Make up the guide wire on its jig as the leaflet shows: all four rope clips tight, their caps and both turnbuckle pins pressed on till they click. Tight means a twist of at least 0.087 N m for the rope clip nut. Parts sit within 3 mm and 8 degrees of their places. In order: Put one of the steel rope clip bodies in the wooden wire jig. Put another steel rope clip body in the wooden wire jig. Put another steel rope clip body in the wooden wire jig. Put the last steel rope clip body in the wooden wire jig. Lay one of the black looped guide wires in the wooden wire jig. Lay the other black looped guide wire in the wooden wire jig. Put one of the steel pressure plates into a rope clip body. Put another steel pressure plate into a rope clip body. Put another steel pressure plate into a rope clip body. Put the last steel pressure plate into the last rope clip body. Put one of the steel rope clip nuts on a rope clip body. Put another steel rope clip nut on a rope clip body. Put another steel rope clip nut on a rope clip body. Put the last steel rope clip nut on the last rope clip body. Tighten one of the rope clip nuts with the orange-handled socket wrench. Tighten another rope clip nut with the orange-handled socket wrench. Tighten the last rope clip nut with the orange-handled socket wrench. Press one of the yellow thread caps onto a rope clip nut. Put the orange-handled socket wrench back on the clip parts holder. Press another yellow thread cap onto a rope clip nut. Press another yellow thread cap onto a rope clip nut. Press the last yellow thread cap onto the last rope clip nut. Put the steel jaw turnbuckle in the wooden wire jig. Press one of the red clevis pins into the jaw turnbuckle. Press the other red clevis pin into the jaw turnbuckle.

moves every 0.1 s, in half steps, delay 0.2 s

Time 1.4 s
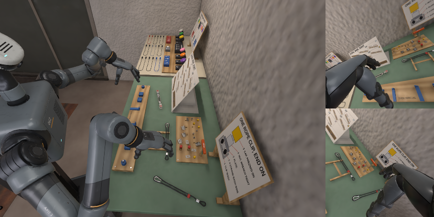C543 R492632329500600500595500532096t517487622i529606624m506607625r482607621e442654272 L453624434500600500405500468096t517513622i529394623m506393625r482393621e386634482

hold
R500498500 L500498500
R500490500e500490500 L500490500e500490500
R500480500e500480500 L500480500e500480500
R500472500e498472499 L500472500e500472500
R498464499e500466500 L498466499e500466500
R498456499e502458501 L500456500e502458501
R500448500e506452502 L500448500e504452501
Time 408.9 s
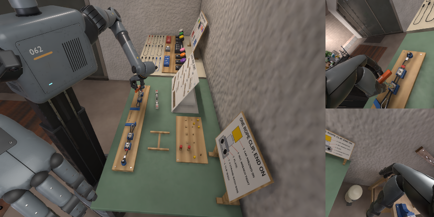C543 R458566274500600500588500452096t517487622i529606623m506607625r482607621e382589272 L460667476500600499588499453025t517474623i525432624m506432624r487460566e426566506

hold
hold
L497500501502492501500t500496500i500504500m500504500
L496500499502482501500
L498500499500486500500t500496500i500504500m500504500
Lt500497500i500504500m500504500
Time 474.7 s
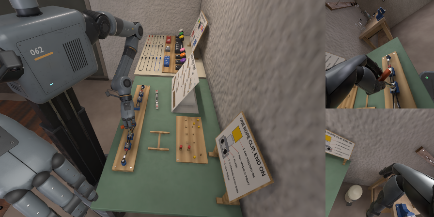C543 R459567273500600500588500452096t517487622i529606623m506607625r482607621e382589272 L454666393501600500480501598009t516467623i525440625m506444625r487460561e461576495

L502500501499530502500
L502500501499530502500
L500500500500526500500r500499498
L500500500500524500500
L499500502502524501500
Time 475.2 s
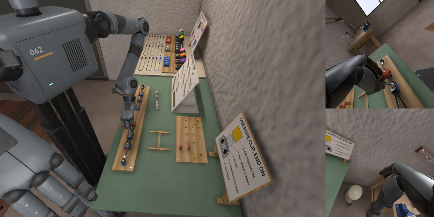C543 R459566274500600500588500452096t517487622i529606623m506607625r482607621e382589272 L454666393500600499508501600009t516467623i525440625m506444625r487459558e470571491

L499500502502524501500e527486482
L500500500500524500500
L500500500500524500500
L502500501500530500500e532484474
L502500501502546501500e546474464
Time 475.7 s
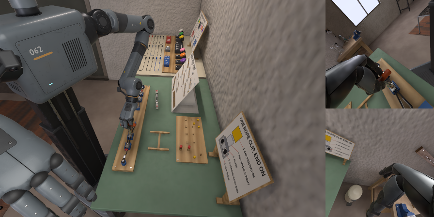C543 R458566273500600500588500452096t517487622i529606623m506607625r482607621e382589272 L454667393500600499528501596009t516467623i525440625m506444625r487458556e476568487

L500498500502556501500
L498498499500558500500
L501500498501556498500
L502500501503554499500e561456406
L502498501503552499500
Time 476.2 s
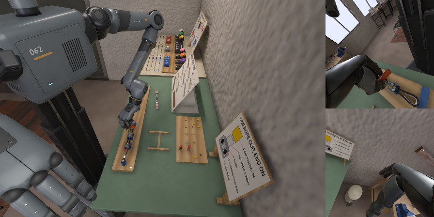C543 R458566274500600500588500452096t517487622i529606623m506607625r482607621e382589272 L453667393500600499564501577009t516467623i525440625m506444625r487458556e490560474

L500498500503550499500
L500500500503556499500
L500498500502564501500
L501498498502576501500
L501498498500592500500t504480494r500499500
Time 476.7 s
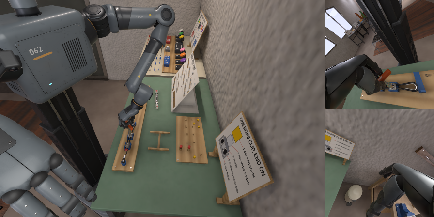C543 R458566273500600500588500452096t517487622i529606623m506607625r482607621e382589272 L454667394501600499595500531009t516467623i525440625m506444625r487458556e503551450

L501498498501582498500e511510423
L501498498503544499500
hold
L498500499500502500500
L499500502
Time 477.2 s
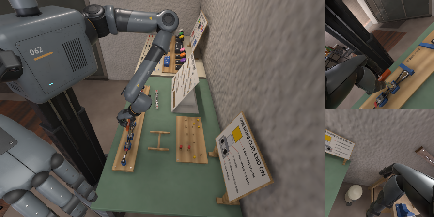C543 R458567273500600500588500452096t517487622i529606623m506607625r482607621e382589272 L455666394500600500596500473009t517467624i525440625m506444625r486457556e505553436

hold
hold
hold
hold
L500500500500486500500t502489497i499507498m500505498
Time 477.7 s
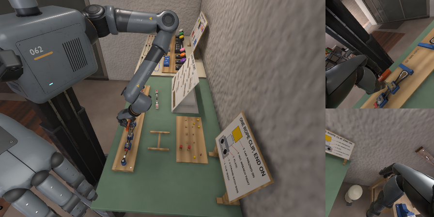C543 R458566274500600500588500452096t517487622i529606623m506607625r482607621e382589272 L454667394500600500596500473009t517467624i525440625m506444625r486457556e505553436

L499500502500476500500t500499500i500501500m500501500
L499498502498480499500t500501500i500499500m500499500
L500500500498488499500t500501500i500498500m500498500
L500500500500492500500t500501499m500498499
L498500499500494500500t500502500i500497500m500497500
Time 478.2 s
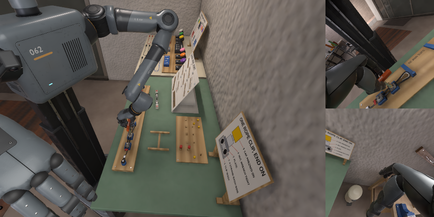C543 R458566274500600500588500452096t517487622i529606623m506607625r482607621e382589272 L454666394500600500599500484012t516469624i525439626m506443625r486457556e504553440

L498498499500494500500t500507500i501493500m500490500r500501503
L500494500500492500500t500507500i501493499m500489500r500501505
L500472500500488500500r500501505
L500452500500476500500t500501500m500497500r500501505e493462536
L500464500500446500500r500501505e486464556
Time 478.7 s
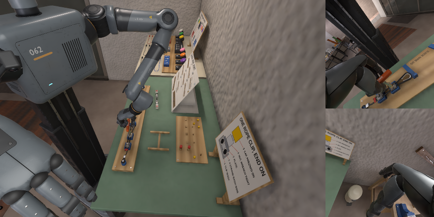C543 R458567273500600500588500452096t517487622i529606623m506607625r482607621e382589272 L454666394500600500600500492026t516475624i525432625m506433625r487458559e504553442

L499490502500418500500r500501504e480478573
L499500502499414502500r500501503e476488571
L497500501497424501500e467508584
L497500501497432501500e448542605
L497500501499434502500
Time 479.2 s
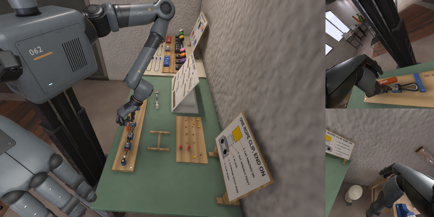C543 R458566274500600500588500452096t517487622i529606623m506607625r482607621e382589272 L454659393500600500587500549029t516476624i526430624m506430625r487460566e498547461

L499502502500438500500
L499502502498440499500
L500502500498442499500
L502502501498440499500
L502502501499438497500
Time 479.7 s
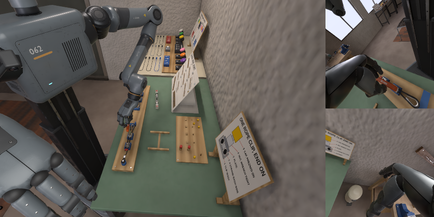C543 R458566274500600500588500452096t517487622i529606623m506607625r482607621e382589272 L454659393499600500545500589029t516476624i526430624m506430625r487460567e481560484

L501502503499436497500
L500502500498426499500
L501502498498416499500e413564533
L501502498499406497500
L503502499499400497500e396588507
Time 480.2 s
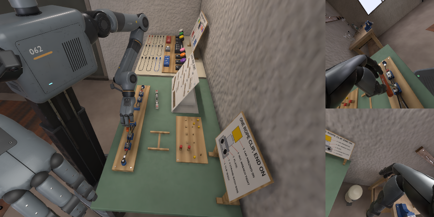C543 R458566274500600500588500452096t517487622i529606623m506607625r482607621e382589272 L454659393499600500492500600029t516476624i526430624m506430625r487460567e465570495

L503502499499394497500
L503502499502394497500e382608468
L501502503501394498500
L501502503501398498500
L499520502503426499500e422566437
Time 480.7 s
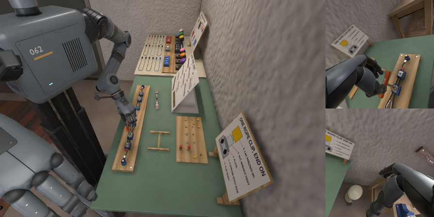C543 R458566274500600500588500452096t517487622i529606623m506607625r482607621e382589271 L455659392499600499411500546029t516476624i526430624m506430625r487460567e431598491

L499542502503462499500
L502538501503486499500
hold
hold
hold
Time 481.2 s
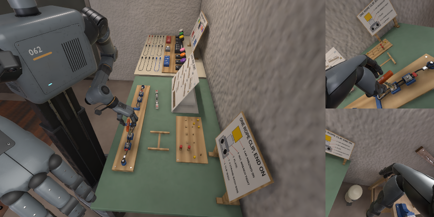C543 R458567273500600500588500452096t517487622i529606623m506607625r482607621e382589271 L455665392500600499400500502029t516476624i526430624m506430625r487460567e420607482

hold
hold
Lt500494499i500504500m500505499
L500500500500502500500
L499500502500506500500t500494500i500504500m500505500
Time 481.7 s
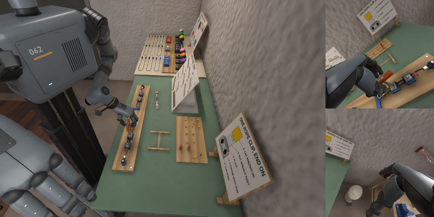C543 R458566273500600500588500452096t517487622i529606623m506607625r482607621e382589271 L455665392500600500400500502029t516476624i526430624m506431625r487460567e420608482

L499500502500510500500i500504500m500504500
L500500500500518500500t500497500i500504500m500504500
L500500500500524500500t500496500i500504500m500505500
L500500500500532500500t500495500i500504500m500505500
L500500500500538500500t500498500i500505500m500505500
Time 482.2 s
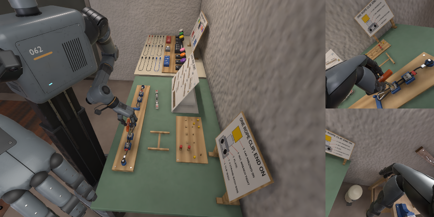C543 R458566273500600500588500452096t517487622i529606623m506607625r482607621e382589271 L455666392500600500401500512015t516469624i525437624m506438624r487460567e424605485

L500504500500540500500t500501500i500499500m500502500e549468528
L500506500500544500500t501491498i500503499m500502499r500500499
L498506499499568502500t502483494i500506497m500504497r500500497
L497502501499592502500t502478492i499511496m500507496e602418535
L499502502500604500500r500500497
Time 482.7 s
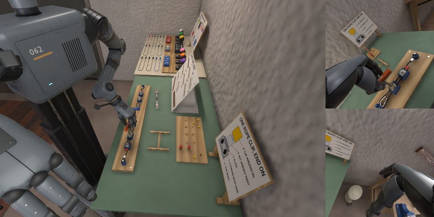C543 R458566274500600500588500452096t517487622i529606623m506607625r482607621e382589271 L454666392500600500413500549011t517467624i525438625m506442624r487460566e438595493

L501502503500604500500m500508497r500500497
L501500503501600503500t503482494r500500497
L499500502501592503500r500500497
L502500501499570502500
L502500501499542502500r500499497
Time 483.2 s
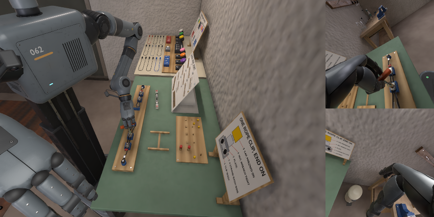C543 R459566274500600500588500452096t517487622i529606623m506607625r482607621e382589271 L454666393501600500488500599009t516465623i525438624m506442624r487460561e466574493

L499500502502528501500e528486483
L499500502502526501500
L499500502500526500500m500508496r500499499e526486484
L500500500500524500500
L500500500502524501500e527486482
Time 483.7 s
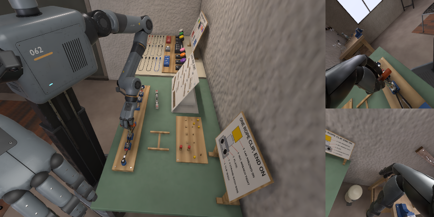C543 R458566274500600500588500452096t517487622i529606623m506607625r482607621e382589271 L454666393501600499525500597009t516465623i525438624m506442624r487459558e475568488

L500500500502522501500r500499499
L500500500500522500500
L500500500500520500500e522488481
L500500500502520501500
L499500502502520501500
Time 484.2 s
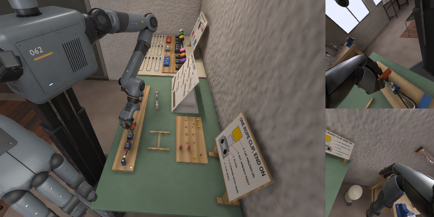C543 R458566273500600500588500452096t517487622i529606623m506607625r482607621e382589271 L454666393501600499545500589009t516466623i525438624m506442624r486457557e482565483

L500500500500522500500
L500500500500532500500
L500500500500544500500
L500500500502550501500e558462418
L502500501503552499500
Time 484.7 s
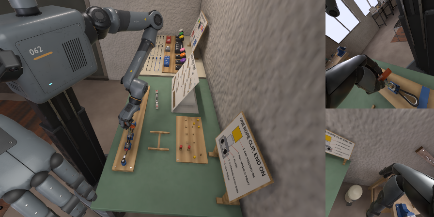C543 R458566274500600500588500452096t517487622i529606623m506607625r482607621e382589271 L454666393500600499566501575009t516466623i525438624m506442624r486457556e492558472

L500500500503552499500
L500500500502552501500
L500500500502558501500
L500498500500568500500
L500498500501582498500e519506426
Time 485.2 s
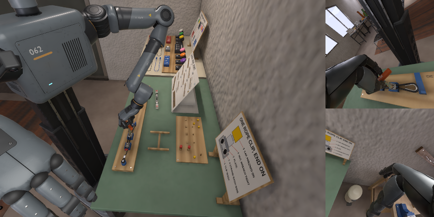C543 R458567273500600500588500452096t517487622i529606623m506607625r482607621e382589271 L454666394500600499593500536009t516466623i525438624m506442624r486457556e502552452

L501500498503592499500
L501500498503564499500
L501498498500524500500
L499498502500504500500
hold
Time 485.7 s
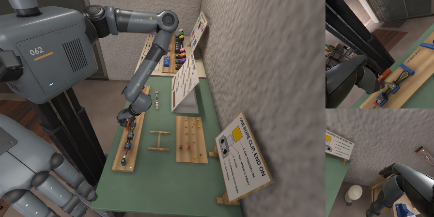C543 R458567273500600500588500452096t517487622i529606623m506607625r482607621e382589271 L454666394500600500596500473009t516466623i525438624m506442624r486457556e505554438

hold
L501500498
Lt502485495i499508498m500506498
L498500499500488500500t501494498i500503499m500502499
L499500502500476500500t500501500i500499500m500499500
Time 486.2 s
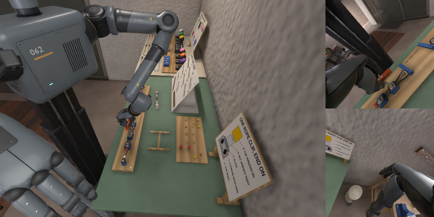C543 R458566274500600500588500452096t517487622i529606623m506607625r482607621e382589271 L454666394500600499596500473009t516466623i525438624m506442624r486457556e505554438

L501500503500478500500t500501500i500499500
L501500503500486500500t500502500i500498500m500498500
L500498500500490500500t500502500i500498500m500498500
L499496497500490500500t500506500i500495500m500494500r500500501
L498476499500486500500t500508500i501493500m500492500r500501505e499474519
